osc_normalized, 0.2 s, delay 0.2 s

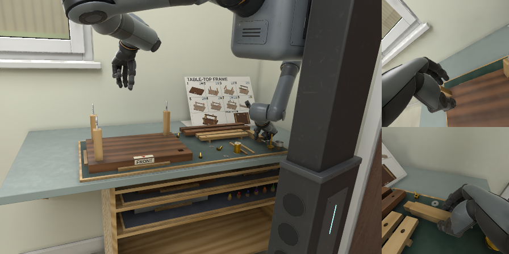R 328 -310 35, 52 -15 -84, -28 -96 0, 20, tips 16 28 123, 25 64 125, 6 64 125, -13 40 59. L 517 262 281, -1 0 -100, -100 0 1, 44, tips 17 -16 124, 26 -77 124, 6 -77 124, -13 -40 66. Base. Camera -419 670 432, 76 -58 -29, -60 -80 4

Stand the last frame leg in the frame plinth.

[0.019, 0.161, 0.224, 0.070, 0.154, -0.182, 0.89, 0.000, 0.000, 0.000, 0.000, 0.000, 0.000, 0.000, 0.006, 0.003, -0.001, 0.007, -0.006, 0.000, 0.000, 0.000, 0.000, 0.000, 0.000, 0.08, 0.000, 0.000, 0.000, 0.000, 0.000, 0.000, 0.000, 0.000, 0.000, 0.000, 0.000, 0.000, 0.000, 0.000, 0.000]
